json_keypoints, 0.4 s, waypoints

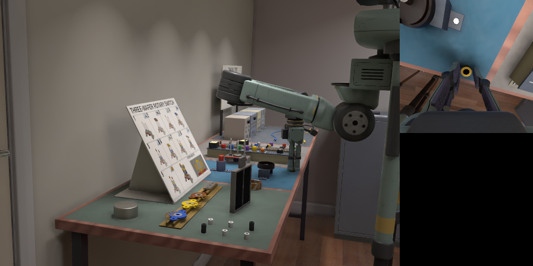R 468 -270 778, 0 0 -100, 47 -88 0, 28. Base. Camera 35 1279 1141, 47 -87 -16, -88 -48 2
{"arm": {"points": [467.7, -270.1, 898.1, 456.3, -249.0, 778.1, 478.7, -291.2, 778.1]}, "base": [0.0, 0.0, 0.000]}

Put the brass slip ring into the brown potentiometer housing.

{"arm": {"points": [467.7, -270.1, 898.2, 459.9, -255.7, 778.2, 475.2, -284.6, 778.2]}, "base": [-0.2, 0.0, 0.000]}
